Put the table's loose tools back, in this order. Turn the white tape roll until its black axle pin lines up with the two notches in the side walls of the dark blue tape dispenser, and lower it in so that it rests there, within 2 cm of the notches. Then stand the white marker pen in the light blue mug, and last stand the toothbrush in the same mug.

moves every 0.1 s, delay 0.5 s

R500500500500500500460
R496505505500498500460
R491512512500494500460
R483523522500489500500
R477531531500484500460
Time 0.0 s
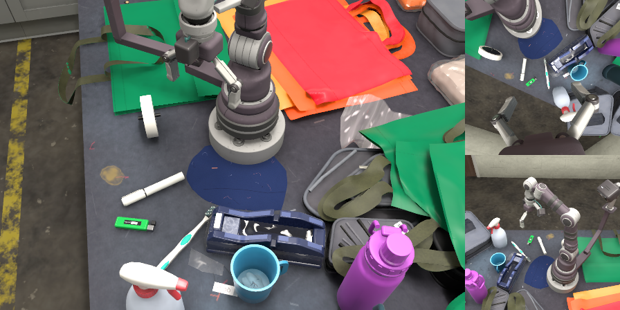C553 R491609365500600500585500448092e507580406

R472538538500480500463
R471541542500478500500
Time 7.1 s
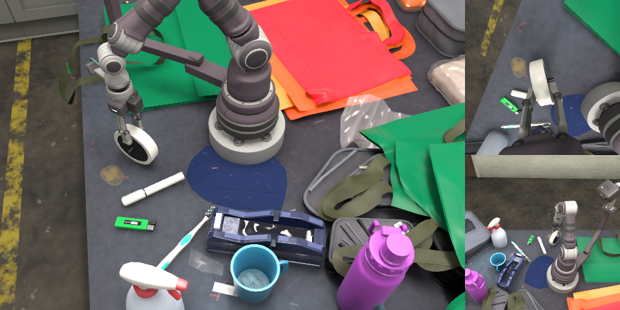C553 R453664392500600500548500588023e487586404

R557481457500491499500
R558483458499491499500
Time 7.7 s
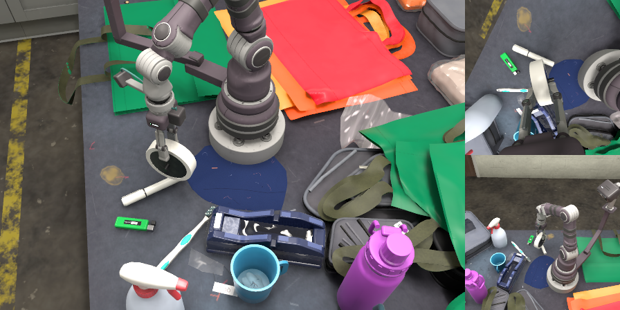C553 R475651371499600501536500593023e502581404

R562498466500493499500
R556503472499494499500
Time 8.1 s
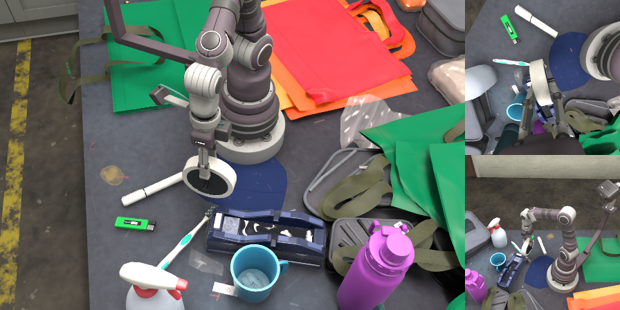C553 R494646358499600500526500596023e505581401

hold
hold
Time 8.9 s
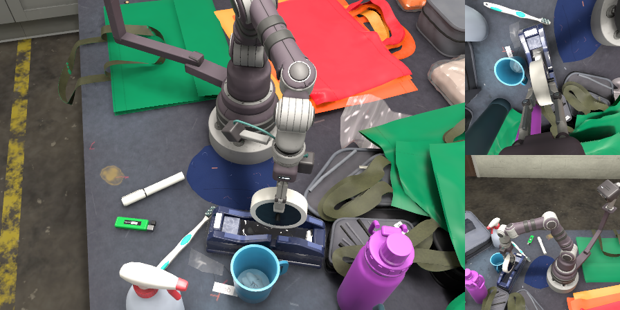C553 R521646344500600500516500599023e509586388

R500524500e494508489
R500520500
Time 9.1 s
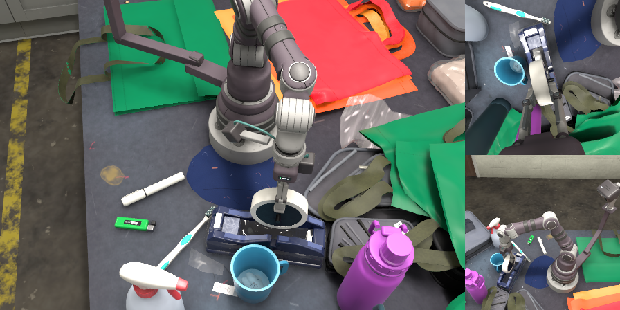C553 R521646344500600499516501599023e509586387

R500512500
hold
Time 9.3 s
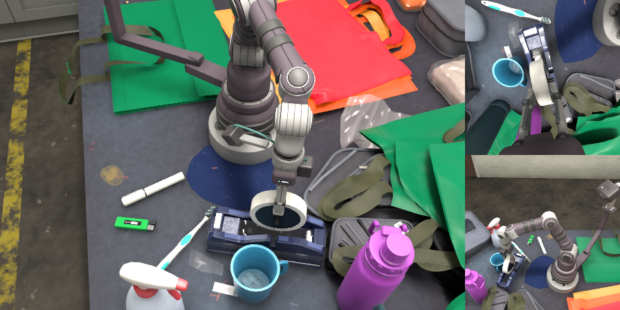C553 R521649344500600500516500599023e509586387

hold
hold
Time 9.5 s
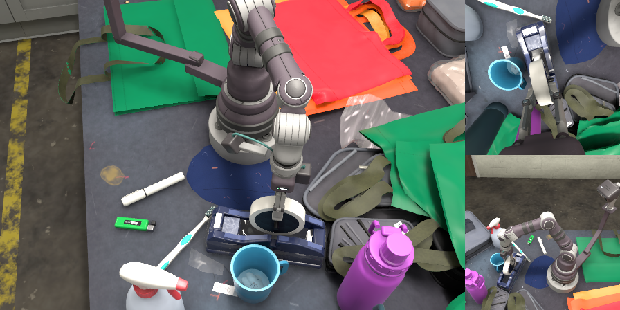C553 R521653344500600500515500599023e508587385

hold
R500501500
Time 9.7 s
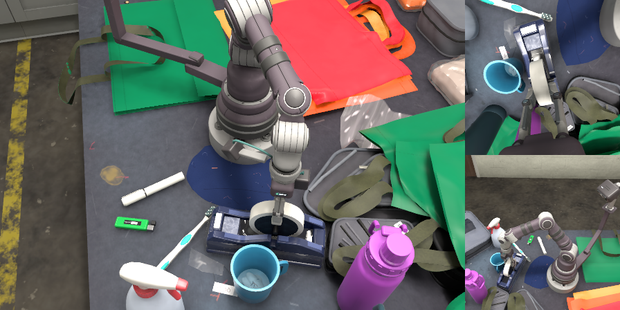C553 R521657344500600500515500599023e507589383

R500503500
R500505500
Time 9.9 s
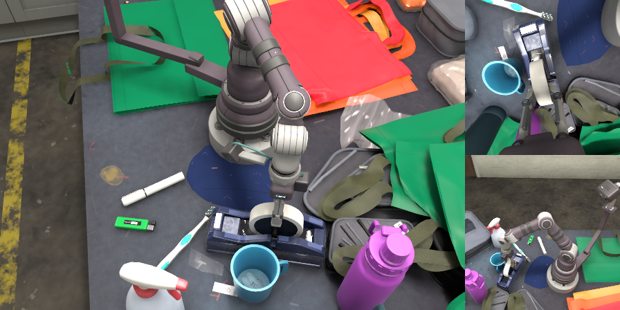C553 R521657344500600500515500599023e507589383

R500506500
R500507500
R500507500
R500507500
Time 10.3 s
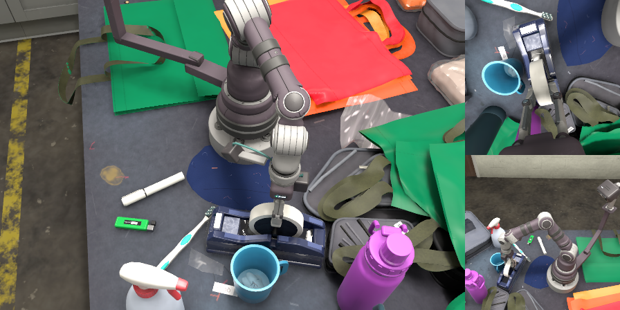C553 R521658344500600500515500599023e507589383

R500507500
R500507500
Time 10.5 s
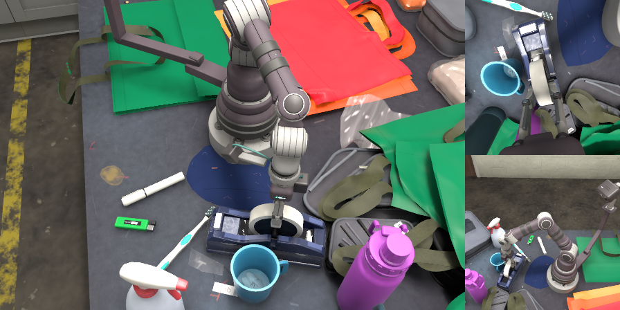C553 R521659344500600500515500599023e507590382

R500507500
R500505500
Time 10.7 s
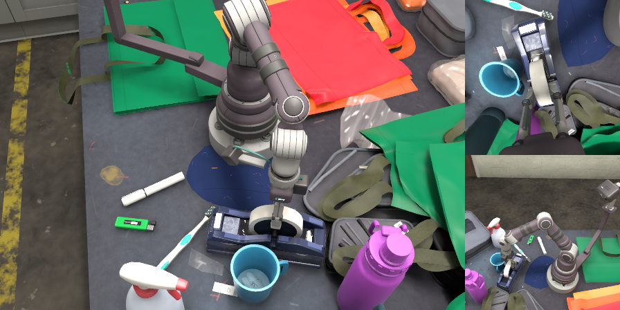C553 R521660344500600500515500599023e507590382

hold
hold
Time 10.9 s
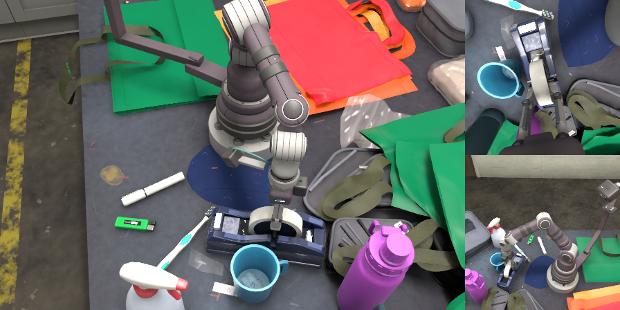C553 R521661344500600500515500599023e507590382

hold
R500500500500500500517
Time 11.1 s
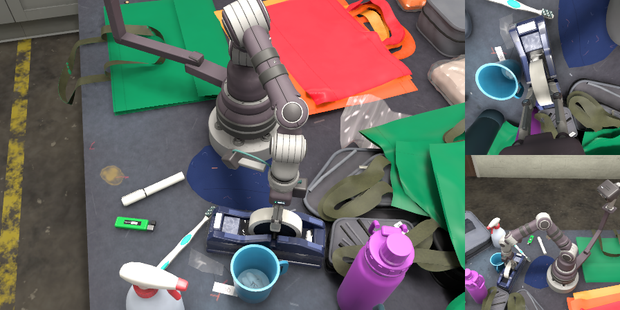C553 R521662344500600500515500599023e507591381

hold
hold
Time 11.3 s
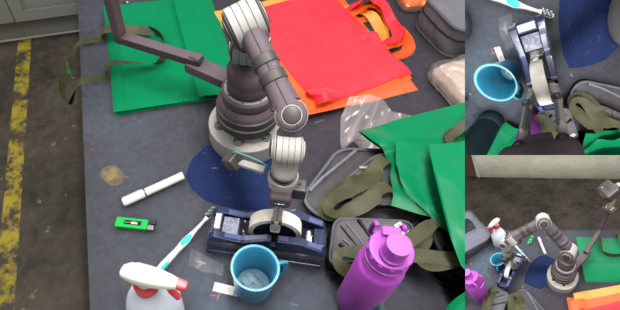C553 R521663344500600500515500599023e506591381

hold
hold
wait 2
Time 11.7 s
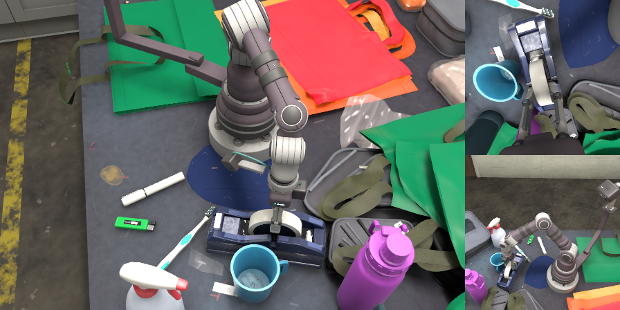C553 R521663344500600500515500599023e506591381

hold
hold
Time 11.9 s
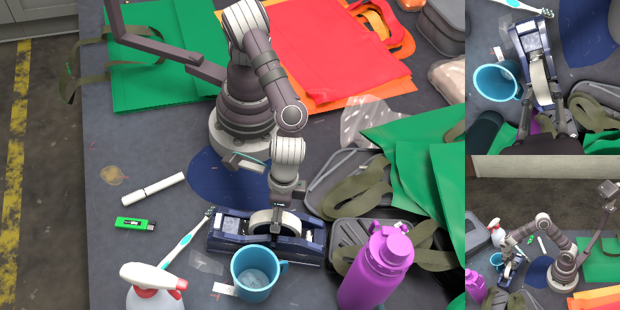C553 R521663344500600500515500599030e506591381

hold
hold
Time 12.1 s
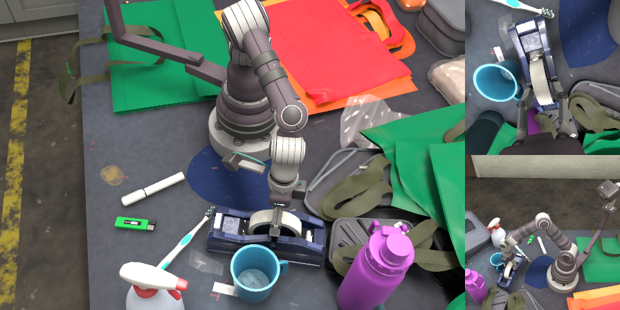C553 R521663344500600500515500599040e506591381

hold
hold
